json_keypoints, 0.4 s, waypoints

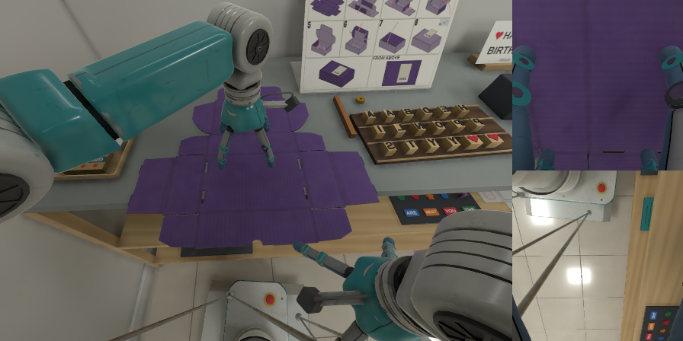R 164 -139 833, 0 -1 -100, 76 -64 1, 126, tips 0 -104 100, 104 0 100, 0 103 101, -104 0 100. L 444 39 848, 0 0 -100, -64 -77 0, 126, tips 0 73 123, 73 0 123, 0 -73 123, -73 0 123. Base. Head 3 56. Camera 147 3 1183, 56 2 -83, 4 -100 0
{"right": {"points": [163.2, -138.8, 953.0, 107.7, -92.4, 832.5, 219.4, -186.6, 833.4], "thumb": [0.0, -104.1, 99.9], "index": [103.9, 0.0, 100.4], "middle": [0.0, 103.4, 100.9], "ring": [-103.9, 0.0, 100.4]}, "left": {"points": [443.6, 39.1, 967.7, 397.5, -16.9, 847.4, 490.5, 95.8, 848.1], "thumb": [0.0, 72.7, 123.2], "index": [73.0, 0.0, 123.2], "middle": [0.0, -73.0, 123.2], "ring": [-72.7, 0.0, 123.1]}, "base": [0.0, 0.0, 0.000], "head": [0.044, 0.970]}

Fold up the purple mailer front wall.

{"right": {"points": [172.2, -139.5, 880.2, 116.9, -92.7, 759.9, 228.6, -186.8, 760.6], "thumb": [0.0, -104.7, 99.3], "index": [105.7, 0.0, 98.9], "middle": [0.0, 105.3, 99.3], "ring": [-105.7, 0.0, 98.9]}, "left": {"points": [444.3, 35.1, 926.7, 397.8, -20.6, 806.4, 491.7, 91.4, 807.0], "thumb": [0.0, 73.1, 122.6], "index": [73.0, 0.0, 123.3], "middle": [0.0, -72.9, 123.3], "ring": [-72.9, 0.0, 122.7]}}
